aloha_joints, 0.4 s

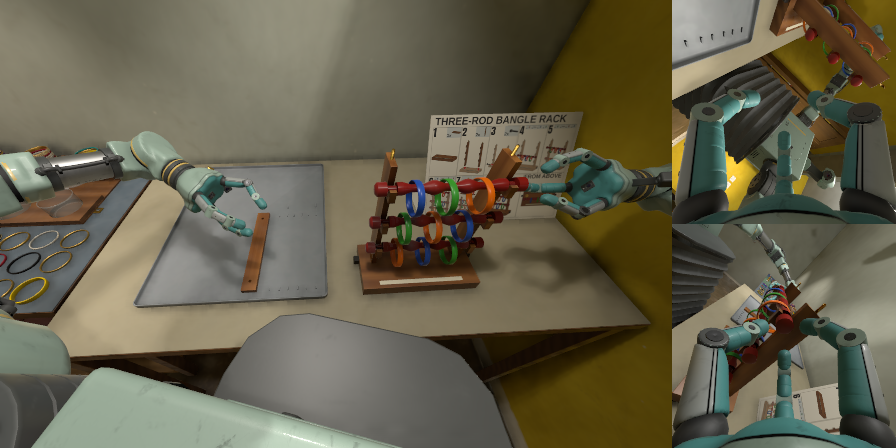R joints 93 50 -115 54 -32 129 102, 510 -271 277, -25 97 5, 94 23 25, 42, tips 0 -28 146, 25 15 147, -25 15 146. L joints 99 71 -114 96 -43 90 -59, 391 260 193, -22 -91 -36, 88 -35 33, 62, tips 0 39 147, 34 -19 147, -34 -19 147. Torso joints 298. Base. Head 12 48. Camera 103 17 551, 65 14 -75, 21 -98 0
[1.733, 1.247, -1.994, 1.675, -0.756, 1.569, -1.025, 0.44, 0.000, 0.039, 0.147, 0.034, -0.019, 0.147, -0.034, -0.019, 0.147, 1.618, 0.874, -2.004, 0.951, -0.566, 2.256, 1.772, 0.29, 0.000, -0.028, 0.146, 0.025, 0.015, 0.147, -0.025, 0.015, 0.146, 0.298, 0.000, 0.000, 0.000, 0.210, 0.838]

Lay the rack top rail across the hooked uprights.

[1.967, 1.083, -2.126, 1.780, -1.340, 1.530, -0.997, 0.44, 0.000, 0.039, 0.147, 0.034, -0.019, 0.147, -0.034, -0.019, 0.147, 1.608, 0.866, -1.996, 0.899, -0.614, 2.329, 1.733, 0.30, 0.000, -0.029, 0.146, 0.025, 0.015, 0.147, -0.025, 0.014, 0.146, 0.298, 0.000, 0.000, 0.000, 0.207, 0.838]
